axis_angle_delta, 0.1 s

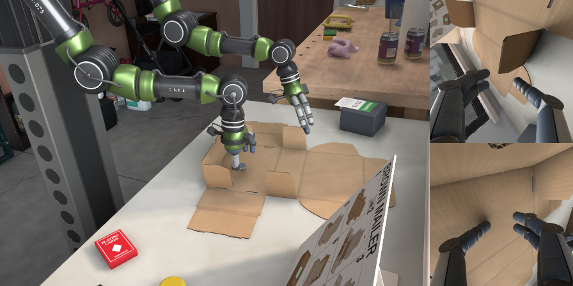R 544 8 31, 2 52 -85, 3 85 52, 38, tips 0 -27 144, 12 28 147, -12 28 147. L 687 155 81, 48 -63 -61, -11 65 -75, 40, tips 0 29 146, 12 -28 146, -12 -28 146. Base. Camera 882 -861 607, -39 78 -49, 91 40 -8

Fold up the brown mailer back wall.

right position: -0.1 -0.2 -1.2; rotation: 1.00 0.05 0.06 0.6; gripper: 6.9; thumb: 0.0 -3.1 0.2; index: 0.0 -0.1 -0.1; middle: 0.0 -0.1 0.0
left position: 0.9 0.1 -1.0; rotation: 0.27 -0.40 -0.88 11.4; gripper: 4.0; thumb: 0.0 0.0 0.0; index: 0.0 0.0 0.0; middle: 0.0 0.0 0.0
base: 0.0 0.0 0.0
